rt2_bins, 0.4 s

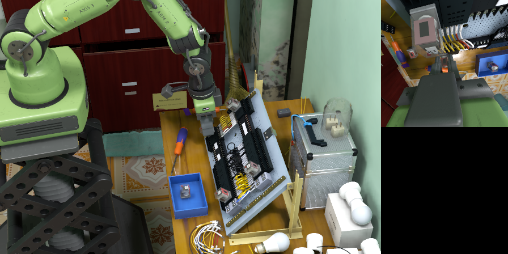R 431 -118 86, 10 -1 -99, -9 -100 0, 18. Camera 131 -1315 1212, 15 72 -67, 97 -23 -2

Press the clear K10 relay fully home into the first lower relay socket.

0 130 128 124 128 128 128 255
